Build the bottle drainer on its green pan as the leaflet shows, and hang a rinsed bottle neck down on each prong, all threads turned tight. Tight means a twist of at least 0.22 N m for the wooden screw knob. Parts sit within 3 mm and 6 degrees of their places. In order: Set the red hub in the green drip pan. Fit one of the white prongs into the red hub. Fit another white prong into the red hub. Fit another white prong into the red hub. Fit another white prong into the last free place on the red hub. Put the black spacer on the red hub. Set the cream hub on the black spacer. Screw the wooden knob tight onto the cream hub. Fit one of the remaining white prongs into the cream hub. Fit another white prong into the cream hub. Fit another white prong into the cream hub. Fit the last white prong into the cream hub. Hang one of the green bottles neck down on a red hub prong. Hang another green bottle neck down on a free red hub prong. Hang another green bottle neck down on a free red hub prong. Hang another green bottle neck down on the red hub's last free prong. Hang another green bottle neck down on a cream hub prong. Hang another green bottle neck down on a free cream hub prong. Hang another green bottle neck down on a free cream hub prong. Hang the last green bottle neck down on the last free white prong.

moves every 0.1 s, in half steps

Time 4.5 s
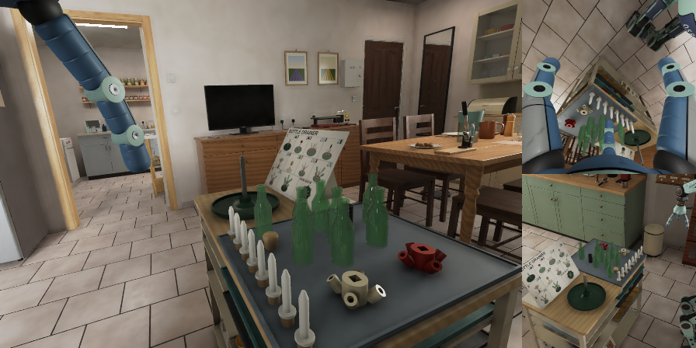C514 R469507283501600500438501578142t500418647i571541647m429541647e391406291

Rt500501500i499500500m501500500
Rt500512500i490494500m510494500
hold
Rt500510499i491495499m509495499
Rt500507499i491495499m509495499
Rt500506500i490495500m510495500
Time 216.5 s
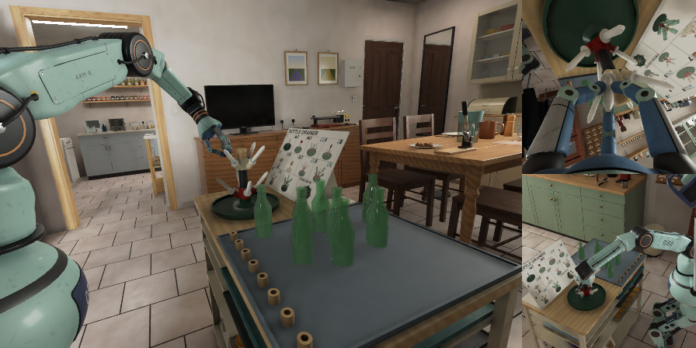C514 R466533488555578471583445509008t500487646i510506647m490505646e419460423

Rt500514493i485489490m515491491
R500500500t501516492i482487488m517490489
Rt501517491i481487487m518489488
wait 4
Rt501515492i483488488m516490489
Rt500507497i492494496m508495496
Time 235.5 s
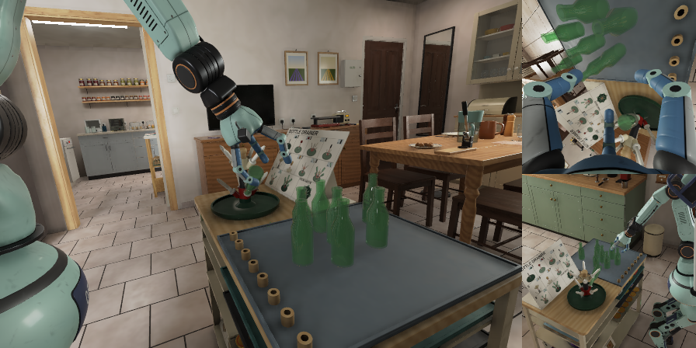C514 R505530396548584524418534547084t500449647i543525647m457525647e424410358

R538506451524518522500
R538508451524518522500
R538510451526518521500
R538512454526516521500
R538514454527514522500
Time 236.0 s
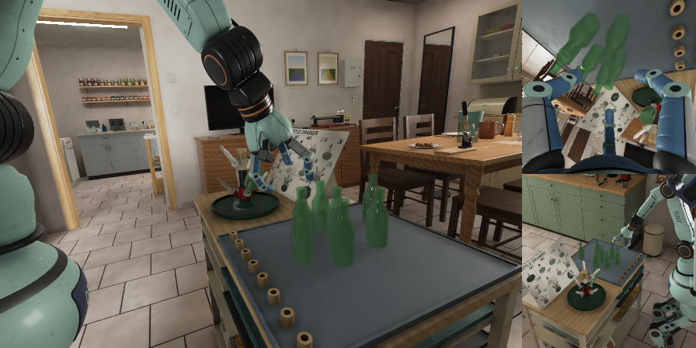C514 R515533383535585538423503564084t500449647i543525647m457525647e435413354

R538518457527512522500
R537520460528512521500
R535522464530510520500
R535524464530508520500
R536524465530506520500
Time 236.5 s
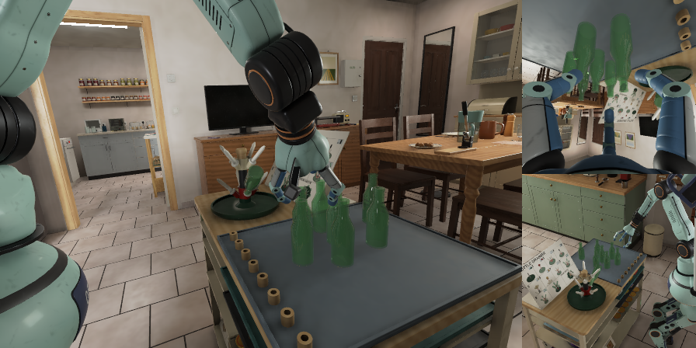C514 R525538372522578559432469567084t500449647i543525647m457525647e453423347

R536526468533504520500
R534528469533502518500
R537528470534500515500
R540528473535498514500
R540530473537496512500
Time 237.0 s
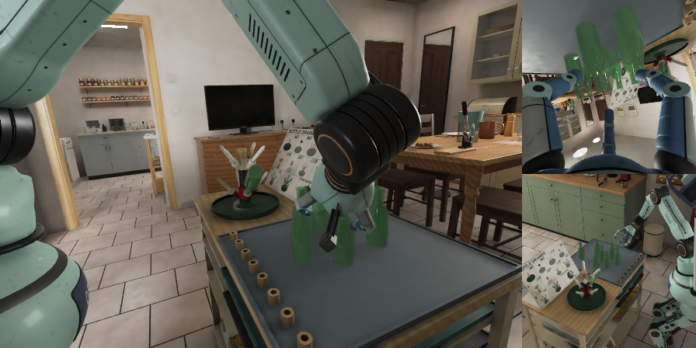C514 R535545365510557581440439551084t500449647i543525647m457525647e473442334

R540534473536492511500
R540536473536488508500
R540538473535484504500
R540540473532482499500
R535542476528480494500
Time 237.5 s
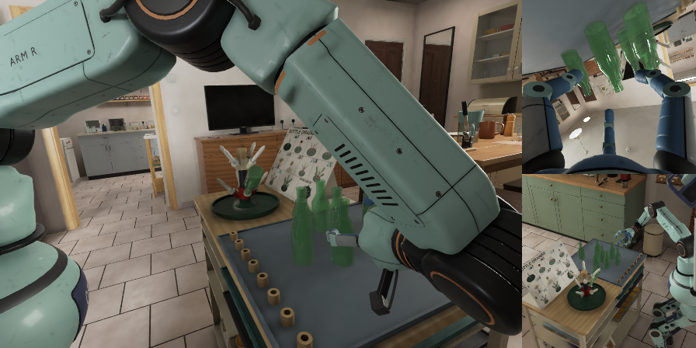C514 R545555357494530595437425520084t500449647i543525647m457525647e487475321

R525536484521482492500
R514526495515486494500
R503514510509492496500
R500506513
R500502507
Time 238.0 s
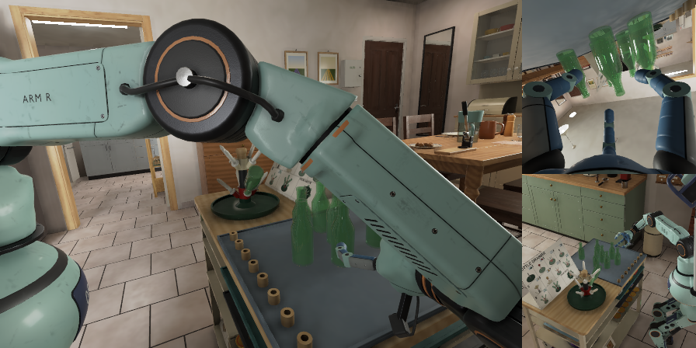C514 R547559358486521597433426506084t500449647i543525647m457525647e490495319

hold
R500500500
hold
R497504512
R494508532
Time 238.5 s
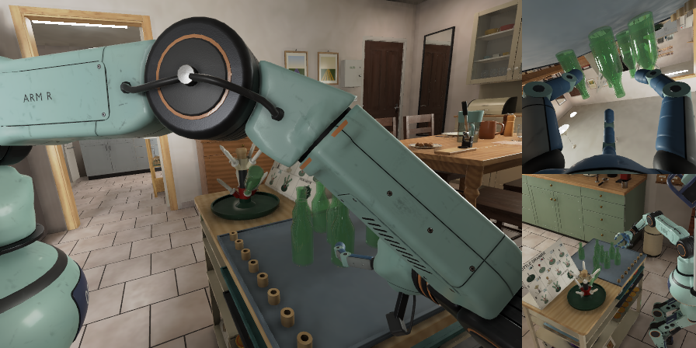C514 R547560360486521597433426506084t500449647i543525647m457525647e490495320

R493512550
R490514560
R490514557
R492510546
R494506535
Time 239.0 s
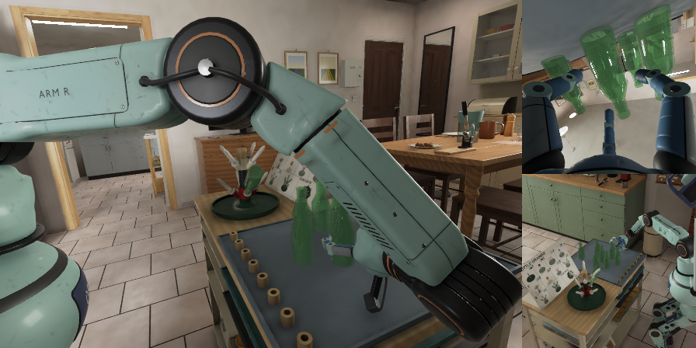C514 R544563374486521597433426506084t500449647i543525647m457525647e491492328

R496506528
R497506520
hold
hold
hold
Rt500505500i496498500m504497500
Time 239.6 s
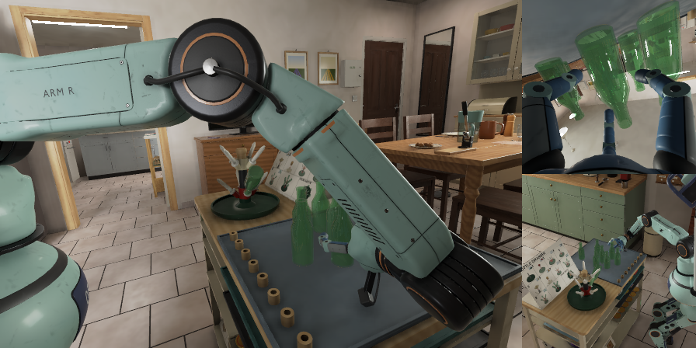C514 R544564377486521597433426506084t500450647i543525647m457525647e491491330

hold
Rt500505500i496498500m504497500
Rt500505500i496497500m504498500
Rt500505500i496497500m505498500
Rt500505500i495497500m505498500
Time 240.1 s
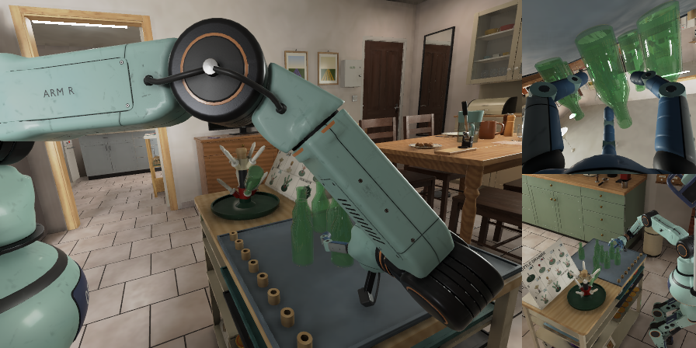C514 R544564377486521597433426506069t500458647i537521647m463521647e491491330

Rt500505500i495498500m505497500
Rt500505500i495497500m505497500
Rt500505500i495497500m505497500
Rt500505500i495497500m505497500
Rt500501500i500500499m505497500
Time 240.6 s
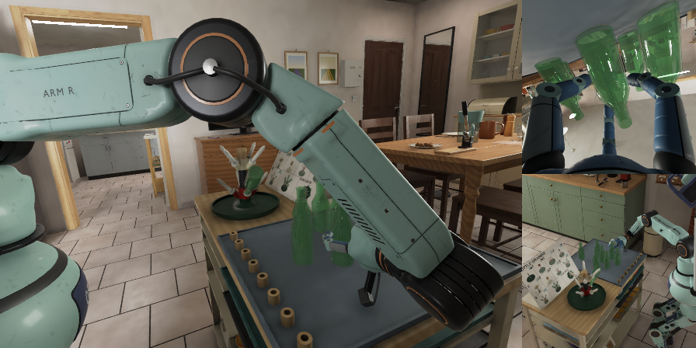C514 R544564377486521597433426506057t500464647i533519647m469517647e491491330

Rt500501499i498499499m502499499
Rt500506498i491494497m507496497
Rt500512497i484490495m513493495
Rt500515496i480488493m517491494
Rm516493495
R501490502t500512496m515495495
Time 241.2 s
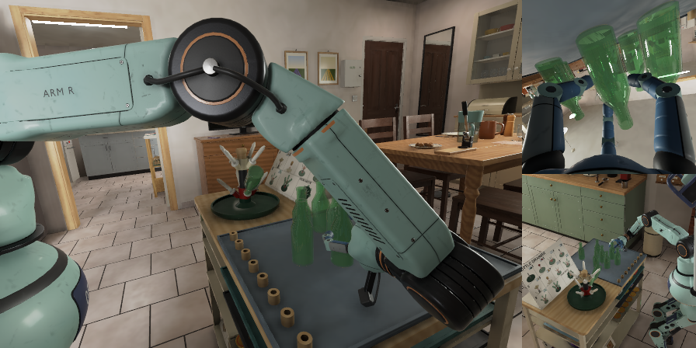C514 R544564377486521597433426507051t500467646i532519646m473514646e491491330

R501470502i482488494
R500448503501502504500t500510497m513499496
R500430507502504509500
R498416517501506514500
R492406526501506522500i480489493m513500496
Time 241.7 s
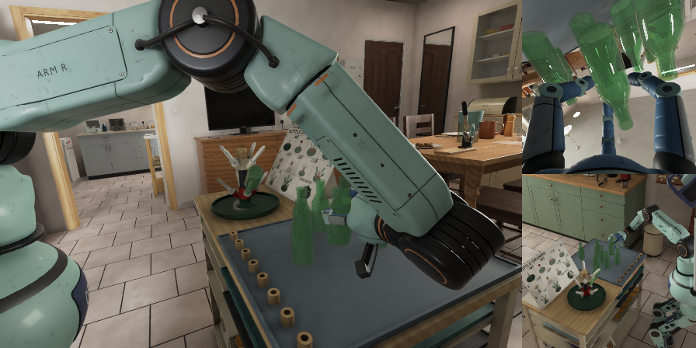C514 R544549379488520597438422508050t500469646i534518647m474513645e489478332

R484402535502508529500
R474408539502508533500
R464418542504506535500
R458432541504504535500m513500497
R454446542504502535500
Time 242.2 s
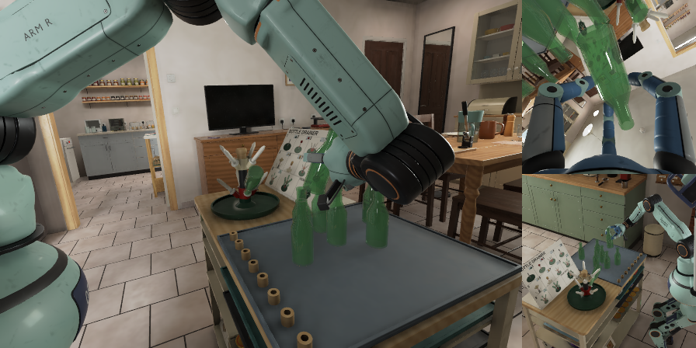C514 R536525390490514598465407510050t500469646i534518647m475514645e482456339

R451456542502502536500
R448466541503502538500
R449476538503500538500
R448484537502500536500t501508497m513501496
R448488537502500536500
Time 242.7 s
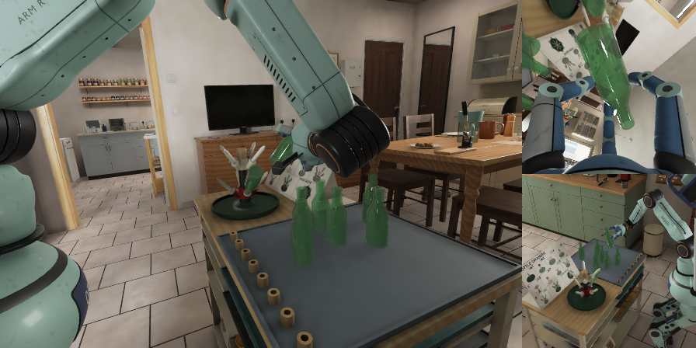C514 R522517401488508599500400508050t500469645i534518647m475514645e475445346

R448494537502498536500
R448498537501496534500
R448502537500496537500
R446504535500498537500t501508498i478489493m511501497
R446506535499496536500
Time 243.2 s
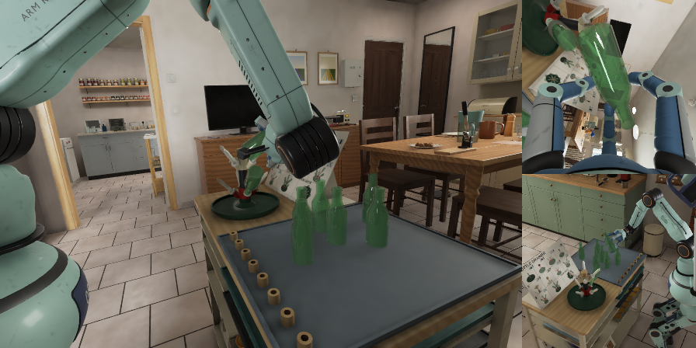C514 R507516412485503599534406508050t500469645i535518647m475515645e471441352

R448510537498494537500
R449512538498494537500
R448512537498494537500
R448514537496494535500
R448516537495494534500
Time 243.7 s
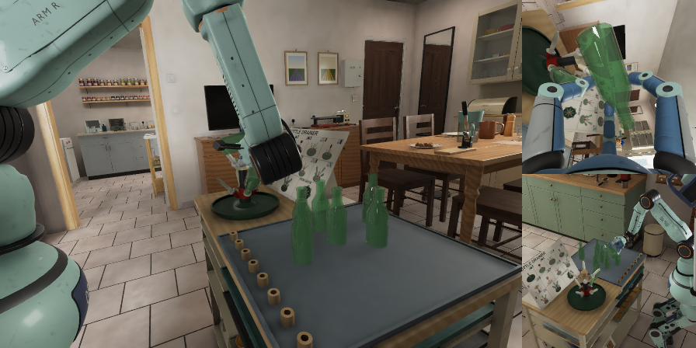C514 R492520422480499598564424512050t500469645i535519647m475515645e470441360

R446518538496492535500
R444520539496490535500
R444520542494490535500
R444520542492490533500
R441522544492488533500
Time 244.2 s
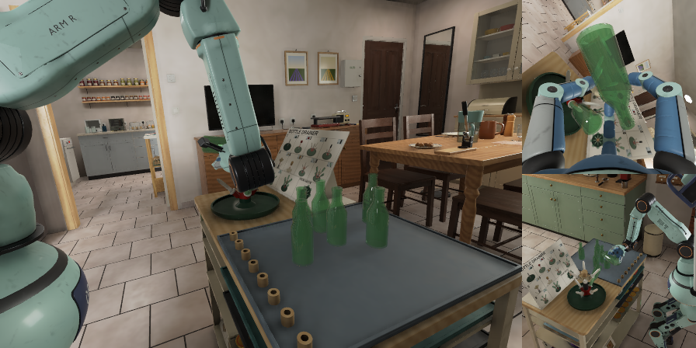C514 R477525434473496596584449522050t500470645i534519647m475515645e469445369

R440524547492486533500
R440526547492486533500
R437526550492484533500t501507498i478489493m512501497
R435528554491484532500
R432532559490482530500
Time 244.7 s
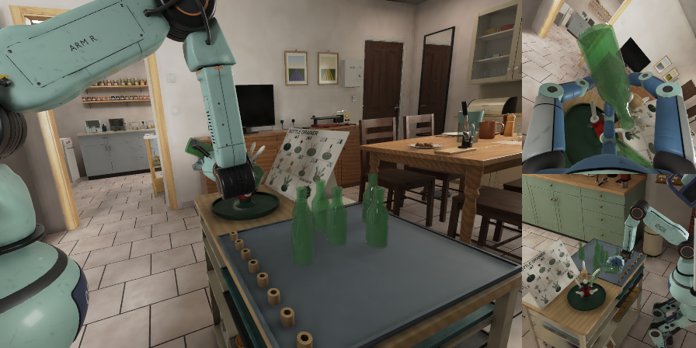C514 R459532448461492592591480537050t500470645i534519647m475515646e468452383

R430532560490480527500
R433532560492480523500
R445530554494482519500
R466524541497488512500
R485520526498492507500
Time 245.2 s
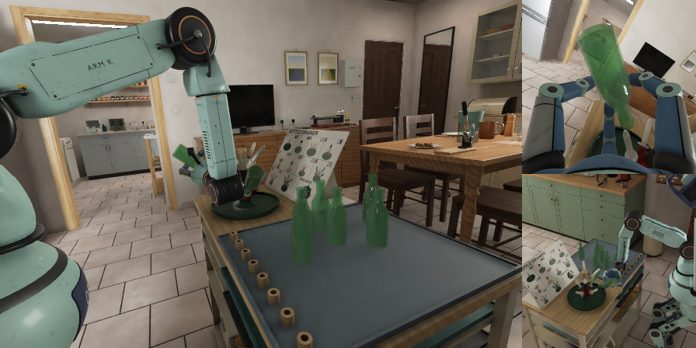C514 R443541463448489585585501553050t500470645i534519647m475515646e463463398

R505518514
R512516506
R508508501
hold
hold
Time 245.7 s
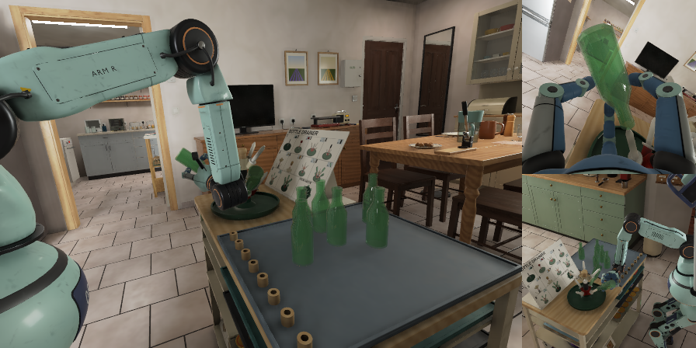C514 R444544465447489584584502554050t500470645i534519647m475515646e464467399

hold
R504500499499498506500
R508502501499498508500
R510506503500498507500
R510508503
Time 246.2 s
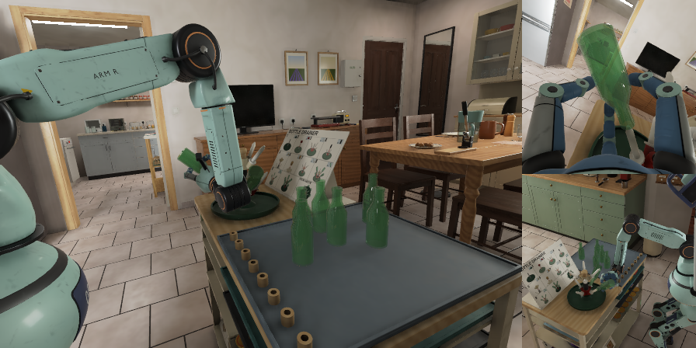C514 R446545465446486583583506555050t500470645i534519647m475515646e465469399

R508508501
R507506502
R507508502
R507506502
hold
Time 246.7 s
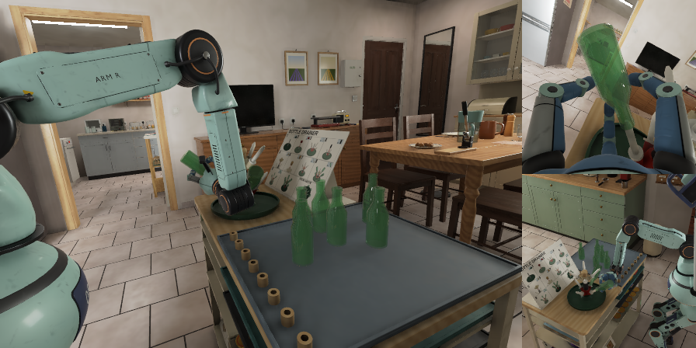C514 R448546466446486583583506555050t500470645i534519647m475515646e466471399

hold
R500500500
hold
R506504501
R516518505t501506498i478489492
R524530509
R531536512
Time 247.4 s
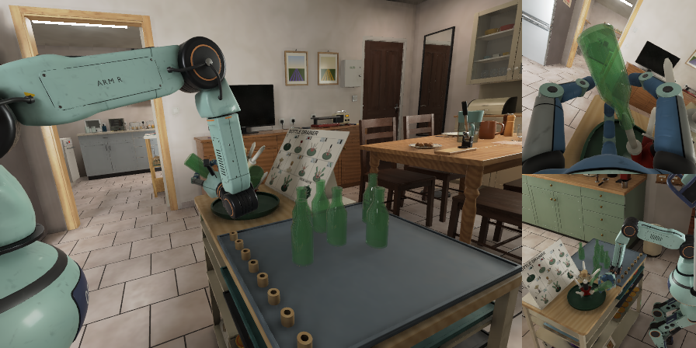C514 R451550467446486583583506555050t500470645i534520647m475515646e467476399

R531534512
R523526508
R516520505
R514516505
R511512504
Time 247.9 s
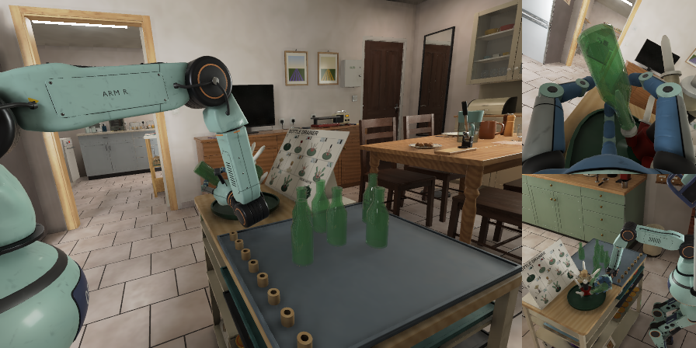C514 R457557469446486583583506555050t500470645i534520647m475515646e470484399

hold
hold
hold
R500500500t501503499i486493496m507499498
Rt500501500i498499500m501500500
Rt500498500i501501500m499501500
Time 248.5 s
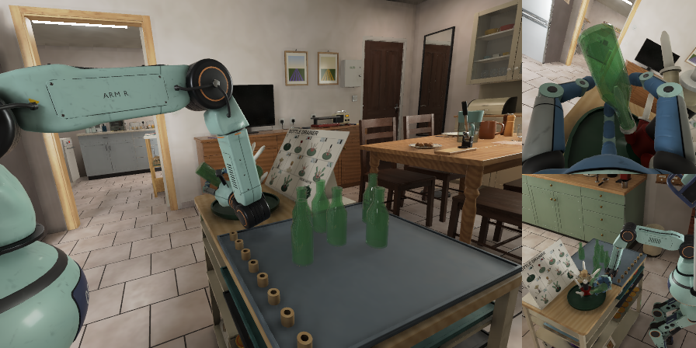C514 R458558469446486583583506555052t500469646i535520647m474515646e470485399

Rt500496500i503502500m497502500
Rt500490500i506503499m491506500
Rt500480500i513507499m482511500
Rt500485501i508504500m484509501
Ri503501500m491505500
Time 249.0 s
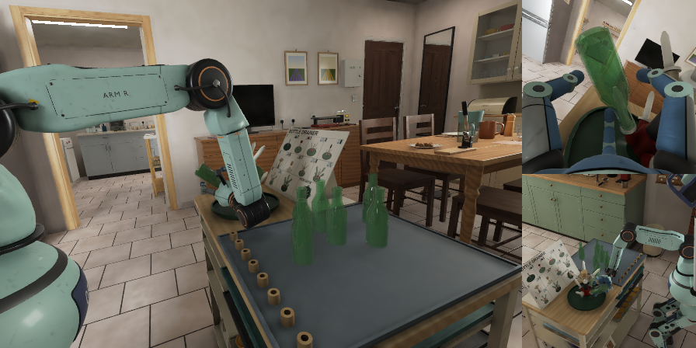C514 R458558469446486583583506555085t500451646i545526647m457525647e470485399

hold
Rm500499500
R502498493i499500500
R506494475
R510490460
R511488452
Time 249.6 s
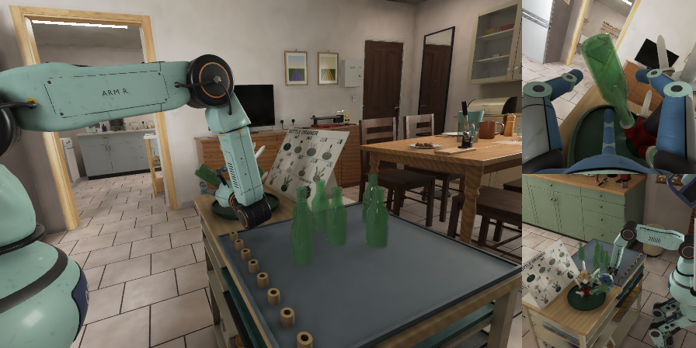C514 R459557464446486583583506555085t500450647i544526647m456525647e472483396

R517486442500504500500
R527480430498514497500
R537472420497522492500
R545466416498524487500
R547464417500524480500
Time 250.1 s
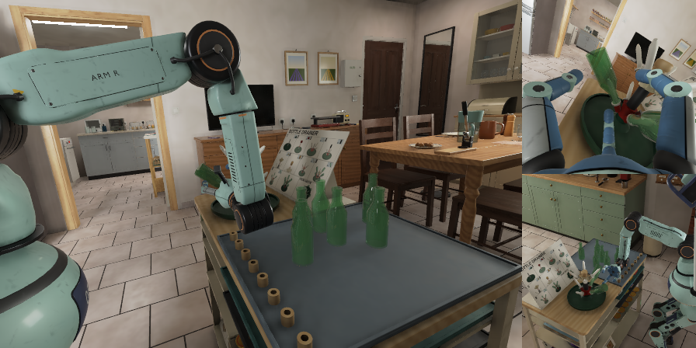C514 R468551444459491591591502541085t500450647i544526647m456525647e478472382

R550462420502524476500
R550462427501524474500
R550462433501522472500
R549462436502520469500
R548466441500518467500
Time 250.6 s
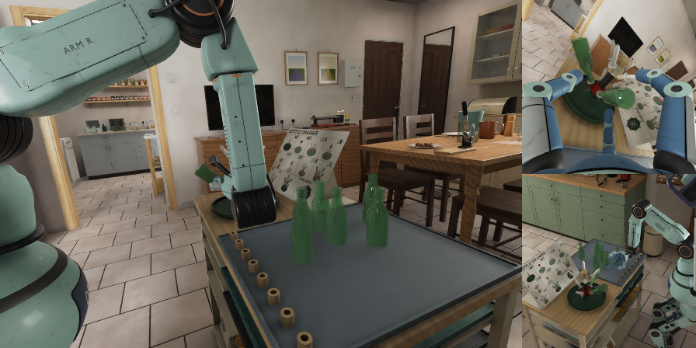C514 R482540424479498598595477520085t500450647i544526647m456525647e479457364

R546466445499516468500
R545468446498514467500
R544470452498514467500
R545470454499514466500
R544472455499512466500
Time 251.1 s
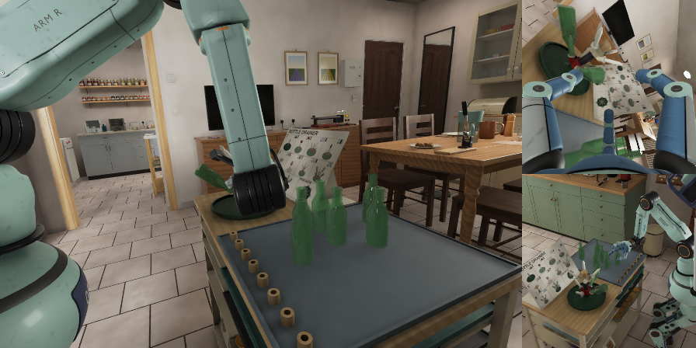C514 R495532410494504600585448507085t500450647i544526647m456525647e475446352

R542474456496510465500
R543474458495510466500
R546478458495510466500
R547480460495508464500
R547484462494506465500
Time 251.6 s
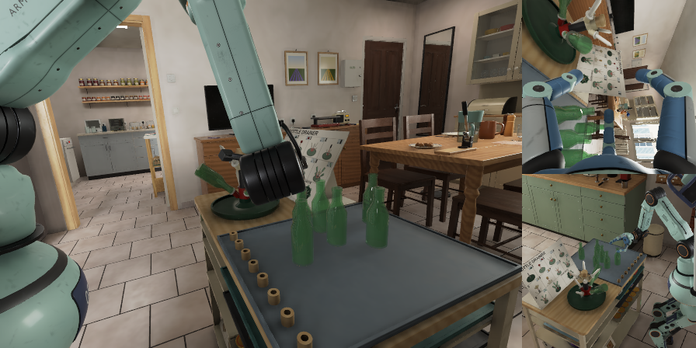C514 R508525398504509600563423504085t500450647i544526647m456525647e472440345

R548488464494506465500
R549492466494506465500
R552496466492506463500
R553502468491504464500
R553508470491502464500
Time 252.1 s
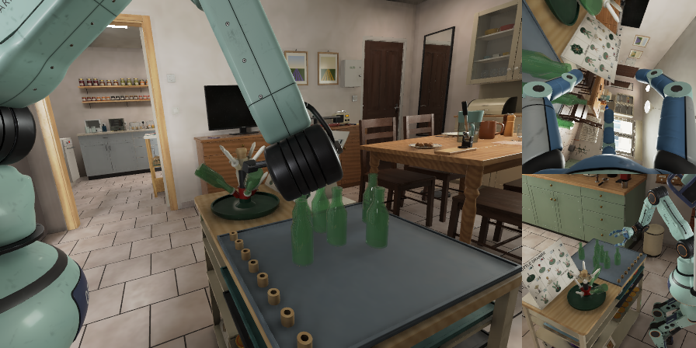C514 R522524388512513598534406508085t500450647i544526647m456525647e472441339

R554516472491500464500
R556524475491500464500
R555530476491500464500
R555534476491500464500
R554540479489498466500
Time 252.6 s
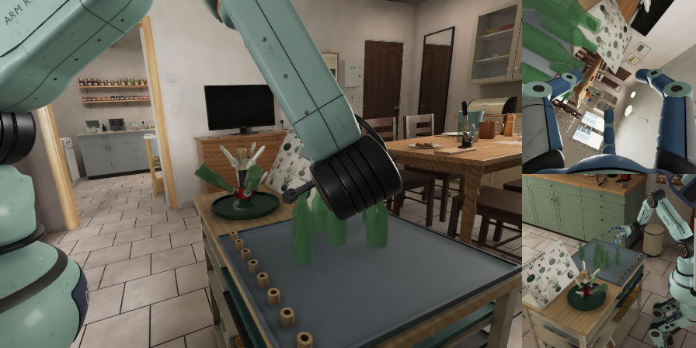C514 R537530381516516597500401517085t500450647i544526647m456525647e478450335

R554546482489498466500
R554550482489498466500
R554552482490498467500
R554556482491496464500
R552558483491496464500
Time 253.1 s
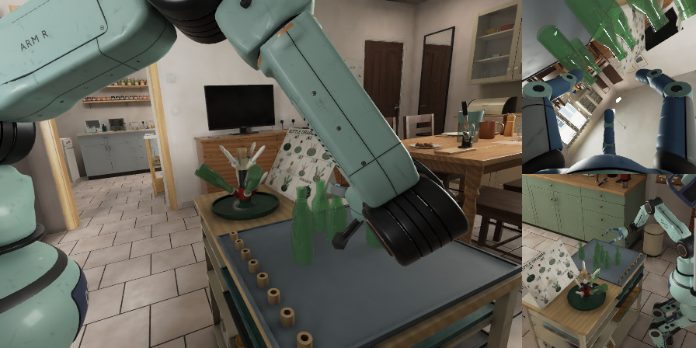C514 R552545375518520596467409525085t500450647i544526647m456525647e486467331

R552558483492498466500
R548556484492496466500
R542548489493496470500
R532538496495498476500
R518522507498500487500
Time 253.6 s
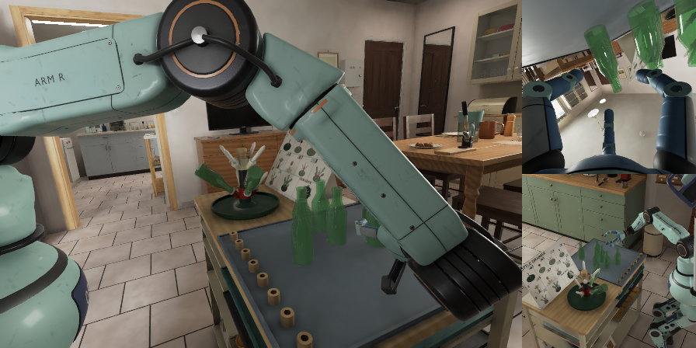C514 R565558372520521596441424529085t500450647i544526647m456525647e490486328

R508510514498500494500
hold
hold
hold
R504506522
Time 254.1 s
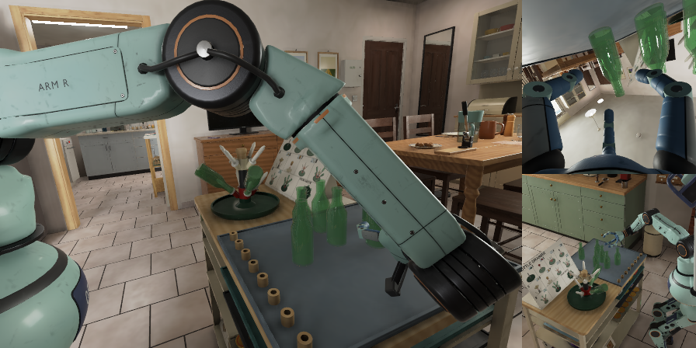C514 R566559374520521596439426529085t500450647i544526647m456525647e491488329

R508512544
R512514556501502502500
R512514559
R510510550
R507508540
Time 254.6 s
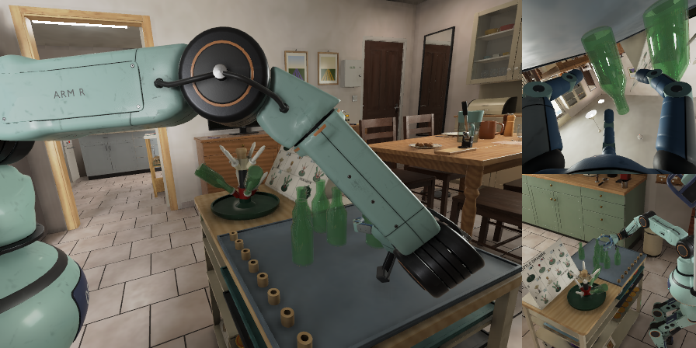C514 R569563388521521596440426529085t500450647i544526647m456525647e492492337

R507508532
R505506524
R502502513
R501500504
hold
hold
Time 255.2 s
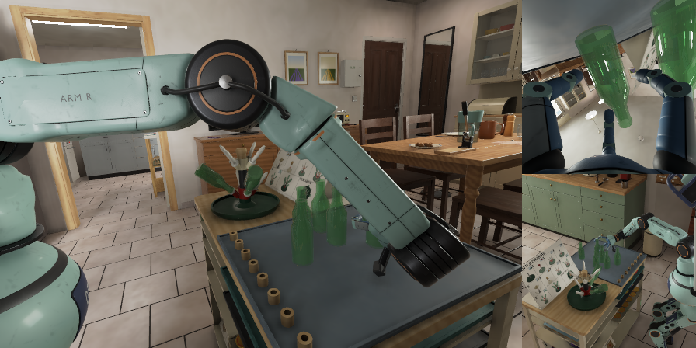C514 R570564393521521596440426529085t500450647i544526647m456525647e492494340

Rt500505500i496497500m504498500
hold
Rt500505500i496498500m504498500
Rt500505500i496498500m504498500
Rt500505500i496498500m504498500
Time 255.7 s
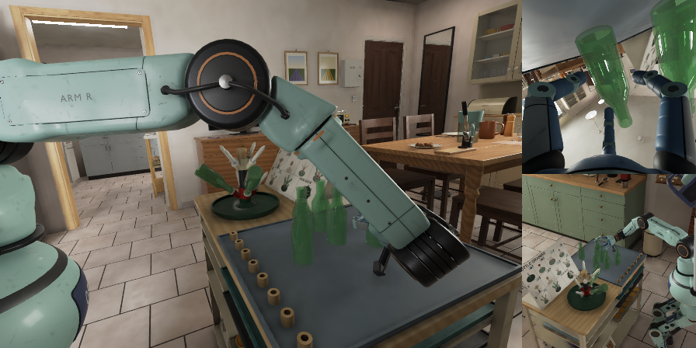C514 R570564393521521596440426529073t500457647i539522647m461522647e492494340

Rt500505500i496498500m504498500
Rt500505500i496498500m504497500
Rt500505500i496498500m504497500
Rt500505500i496497500m504497500
Rt500505500i496497500m505498500
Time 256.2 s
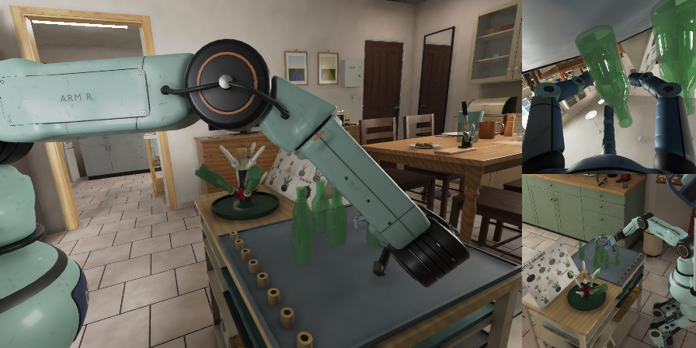C514 R570564393521521596440426529059t500464647i534519647m467519647e492494340

Rt500501500i495497500m505498500
Rt500499500i499500500m505498500
Rt500503499i497498499m503499499
Rt500509498i490495497m508495497
Rt500514496i484491495m514492495
Rt500514496i482489494m517491494
R500490500i481488493m515494495
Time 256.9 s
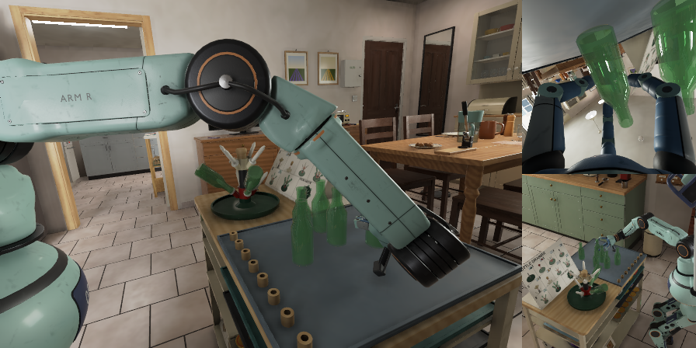C514 R570564393521521596440426529050t500469646i532519647m473512645e492494340

R500470500m513498496
R500446503504502502500i482489494m511501497
R499426508509508506500m512502497
R494414519517514512500
R483410530520516520500
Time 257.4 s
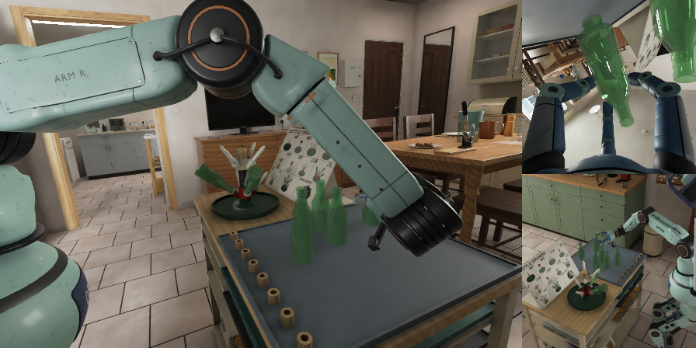C514 R569548395526515595445421528048t500471645i534518647m475512645e490479342

R471412542522518523500
R464420549524516525500t500508497m511502497
R459428556524514525500
R454434559524514525500m512503497
R451438564525512526500
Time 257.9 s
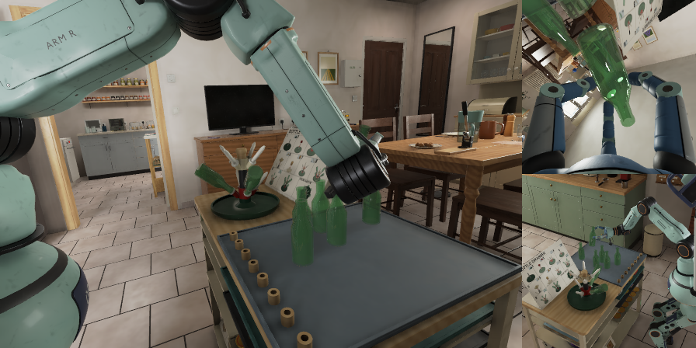C514 R560526409539502592469406515048t500471645i535518647m476513645e482457352

R446442568525510526500
R441446572525510526500
R438450574525510526500t501506498i479489493
R439454576525508526500
R438456577524506525500
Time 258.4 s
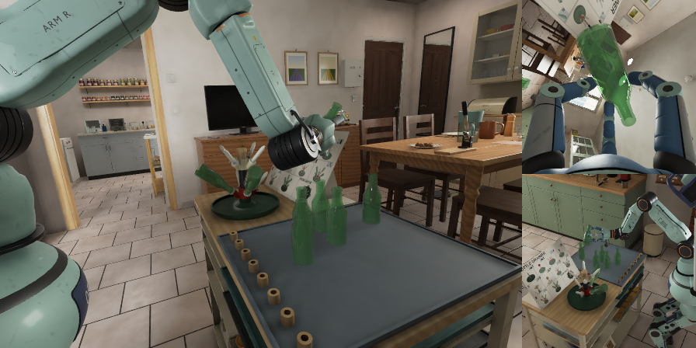C514 R544512429549492587495400494048t500471645i535518647m476514645e469443365

R435458579525504524500t501506498i479490493m510502498
R433460580525504524500
R435464579524502522500
R432468579524502522500
R432472579524500522500
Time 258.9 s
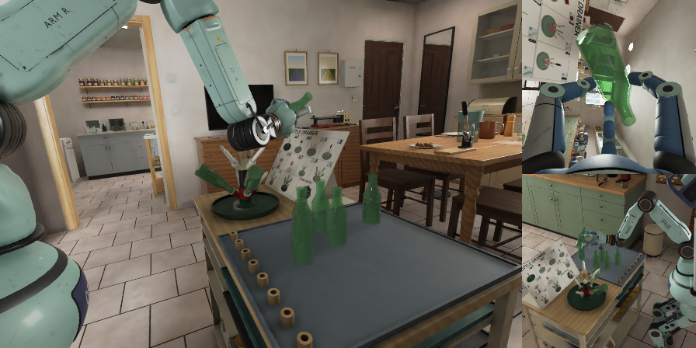C514 R525501451555484582517406470048t500472645i535518647m476514645e456435378

R431474582526500521500
R430478583527500522500
R429482581525498524500
R429486581525498524500
R428490584525500524500t501505499i479490493m511503497
